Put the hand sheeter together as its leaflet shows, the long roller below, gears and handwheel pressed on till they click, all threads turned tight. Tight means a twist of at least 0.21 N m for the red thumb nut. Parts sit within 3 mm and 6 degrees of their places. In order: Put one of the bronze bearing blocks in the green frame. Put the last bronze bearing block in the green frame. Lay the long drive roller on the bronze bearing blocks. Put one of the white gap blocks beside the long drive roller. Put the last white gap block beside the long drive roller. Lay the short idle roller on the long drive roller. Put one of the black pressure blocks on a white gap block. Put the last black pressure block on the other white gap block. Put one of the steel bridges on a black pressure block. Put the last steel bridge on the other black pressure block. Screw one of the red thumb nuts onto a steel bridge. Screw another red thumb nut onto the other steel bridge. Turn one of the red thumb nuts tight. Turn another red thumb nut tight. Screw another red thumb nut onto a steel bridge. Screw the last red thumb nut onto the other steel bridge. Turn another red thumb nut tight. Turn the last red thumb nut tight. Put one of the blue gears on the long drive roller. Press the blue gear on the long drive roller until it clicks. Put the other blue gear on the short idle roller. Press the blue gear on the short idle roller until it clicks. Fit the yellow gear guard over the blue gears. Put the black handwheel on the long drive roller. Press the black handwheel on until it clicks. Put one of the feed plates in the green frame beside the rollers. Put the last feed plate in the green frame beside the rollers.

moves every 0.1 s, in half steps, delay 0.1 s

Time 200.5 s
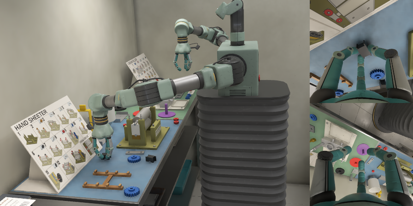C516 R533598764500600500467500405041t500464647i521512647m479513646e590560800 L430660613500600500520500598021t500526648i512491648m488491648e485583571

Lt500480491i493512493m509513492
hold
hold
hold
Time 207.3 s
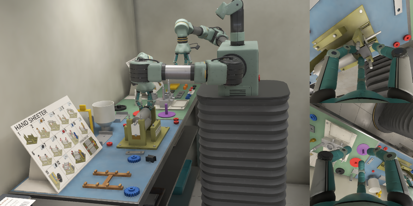C516 R533598764500600500467500405041t500464647i521512647m479513646e590560800 L478630686498600504526496597041t500540645i519489646m481488646e479569613

Lt500497501i508493502m501499502
Lt500495501i502496504m503501502
Li492501502
Li491503502m504502500
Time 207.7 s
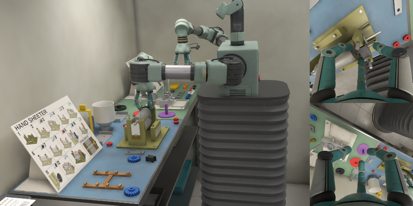C516 R533598764500600500467500405041t500464647i521512647m479513646e590560800 L478630686498600504526496597049t500539646i529482648m479487648e479569613

Li488505500m505502499
Lm505501498
Li492502499m503500497
Lm499499499
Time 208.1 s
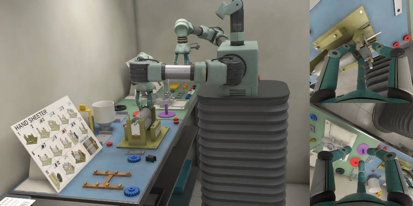C516 R533598764500600500467500405041t500464647i521512647m479513646e590560800 L477630687498600504526496597038t500538647i521487650m484490648e479569613

Li496499500m497499501
Lm496499502
L502480494
L502456494500498500500
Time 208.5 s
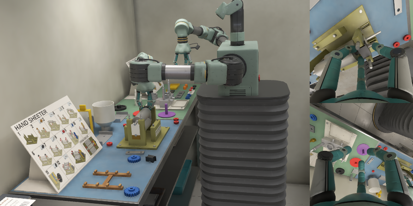C516 R533598764500600500467500405041t500464647i521512647m479513646e590560800 L478630687498600504526496597036t500538647i517489649m482489647e479569613

L502428486500486500500
L502410473501468498500
L505414450501450498500t500499499m499499499
L507432429501440498500t500499500m498499499
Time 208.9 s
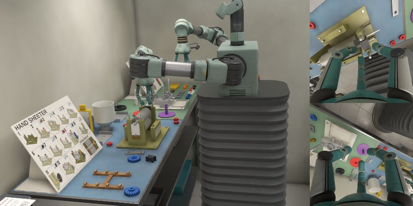C516 R533598764500600500467500405041t500464647i521512647m479513646e590560800 L478620684498600504517496598037t500538647i515487649m481489648e479562611

L507458414501434498500t500499500
L507480408502432496500t500499500
L507498408500430496500
L506508410500430496500
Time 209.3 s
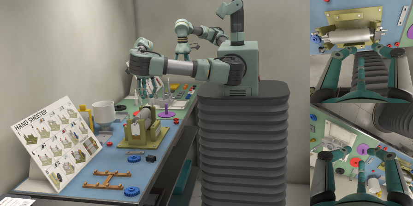C516 R533598764500600499467500405041t500464647i521512647m479513646e590560800 L479610670498600504476495597037t500536647i515487649m480488647e480559597

L506512416499428497500e509532430
L508514417499426497500
L507514419500426496500
L507514419500426496500
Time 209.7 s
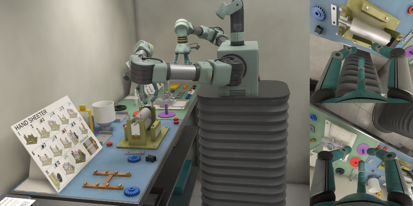C516 R533598764500600499467500405041t500464647i521512647m479513646e590560800 L480613654498600503435496576037t500536646i515487649m479488647e482564583

L507514419499426497500
L506514421499426497500
L506512421499426497500
L506512421499426497500
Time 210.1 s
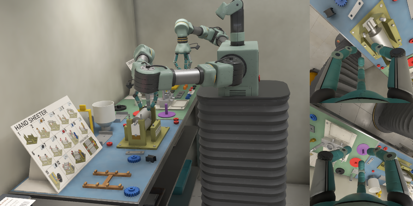C516 R533598764500600499467500405041t500464647i521512647m479513646e590560800 L481616640499600503407498537037t500536646i515487649m479488647e486569569

L507514419499426497500
L507516419499426497500
L507520419499428497500
L507526419499428497500
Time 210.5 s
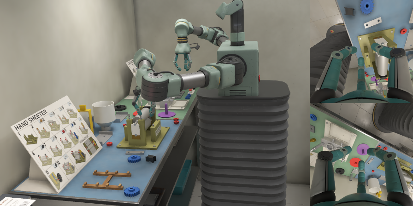C516 R533598764500600499467500405041t500464647i521512647m479513646e590560800 L481619625499600502400500490037t500536646i515487649m479488647e493573556

L506538422498430499500
L506552427498430499500
L506568438498432499500
L506582448498434499500
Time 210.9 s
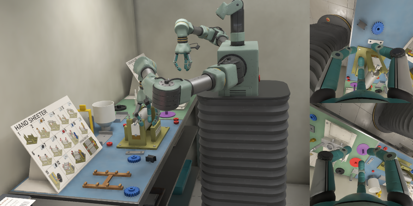C516 R533598764500600500467500405041t500464647i521512647m479513646e590560800 L482626610500600501415500447037t500536646i515487649m479488647e503579543

L504594465500444500500
L504602480500458500500
L502594490500474500500
L502578496
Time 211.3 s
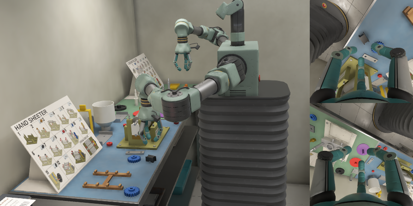C516 R533598764500600500467500405041t500464647i521512647m479513646e590560800 L483643603500600501440501420037t500536646i515487649m479488647e510588538

L503550499
hold
hold
hold
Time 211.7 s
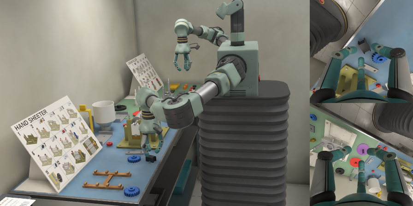C516 R533598764501600500467500405041t500464647i521512647m479513646e590560800 L483654602500600501445501417037t500536646i515487649m479488647e511593538

hold
L500498500500498500500
L499498502
hold
hold
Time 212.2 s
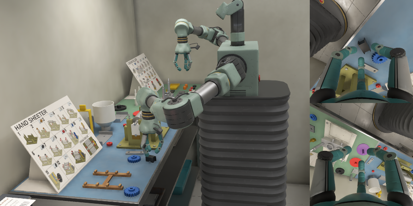C516 R533598764500600500467500405041t500464647i521512647m479513646e590560800 L483654603500600501445501416037t500536646i515487649m479488647e511593538

L502496501
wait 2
L503498499i498503498
Li503501498
Li506500498
hold
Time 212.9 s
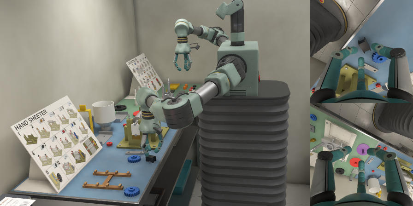C516 R533598764500600500467500405041t500464647i521512647m479513646e590560800 L483654603500600501445501416036t500536646i514489648m479488647e511593538

Li505499499
hold
hold
hold
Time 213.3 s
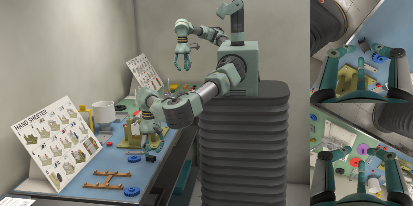C516 R533598764500600500467500405041t500464647i521512647m479513646e590560800 L483654603500600501445501416040t500536646i521488646m479488647e511593538

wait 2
L501512498499502502500
L500526500497502501500
L500532500
L500528500
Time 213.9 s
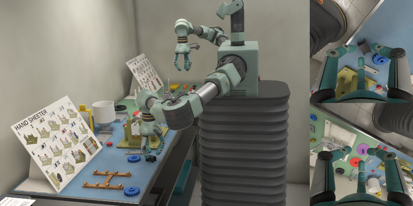C516 R533598764500600500467500405041t500464647i521512647m479513646e590560800 L482657603500600500445500417040t500536646i521488646m479488647e511594538

hold
L503506499
hold
hold
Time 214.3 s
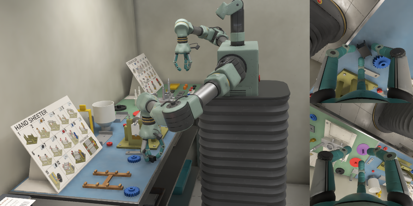C516 R533598764500600500467500405041t500464647i521512647m479513646e590560800 L482660603500600499445499417040t500536646i521488646m479488647e511596539

hold
Lt500487500i491505500m509506499
hold
Lm508505500
Lt500493500i494504500m506504500
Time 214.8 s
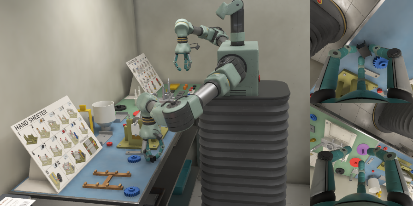C516 R533598764500600500467500405041t500464647i521512647m479513646e590560800 L482660603500600499445499417027t500528647i516491647m484491647e511596539

Lt500489498i492506498m508506498
Lt500486496i490508497m509508496
Lt500483494i489510495m509510494
Lt500481493i489512494m509511493
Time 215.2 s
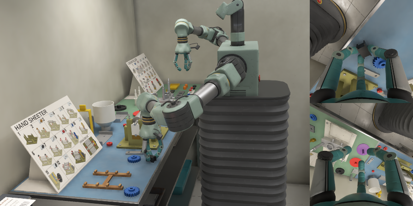C516 R533598764500600500467500405041t500464647i521512647m479513646e590560800 L482660603500600499445499417022t500526648i512491648m488491648e511596539

Lt500479491i490513492m508512493
hold
hold
L503476499
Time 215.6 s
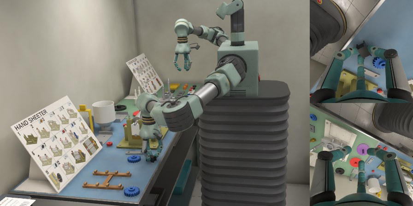C516 R533598764500600500467500405041t500464647i521512647m479513646e590560800 L482660603500600499445499417020t500525648i510491648m488491647e511596539

L502450501
L496416509502498501500
L491398522500496500500
L482392544500490500500
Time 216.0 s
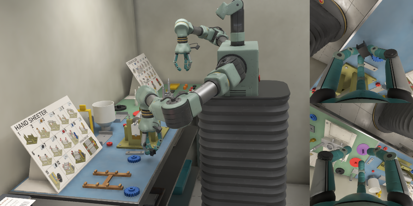C516 R533598764500600500467500405041t500464647i521512647m479513646e590560800 L482650604500600500445500416020t500525648i510491647m488491647e510593539

L474398563500484500500
L468404578501478498500
L466410583499474497500
L465412587498472499500
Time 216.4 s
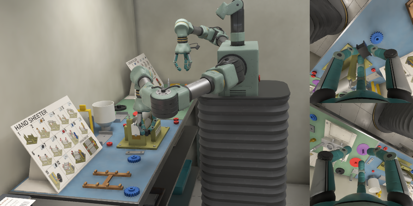C516 R533598764500600500467500405041t500464647i521512647m479513646e590560800 L477632616500600500455500411020t500525648i510491647m488491647e500586548

L464414589498472499500
L464416589500476500500
L465428587500480500500
L470474574500488500500
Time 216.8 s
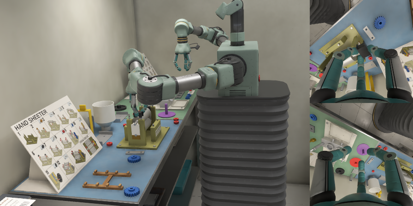C516 R533598764501600500467500405041t500464647i521512647m479513646e590560800 L470616632501600499470499405020t500525648i510491647m488491647e488578565

L477524556500494500500
L488552530
L496550509
L503530499
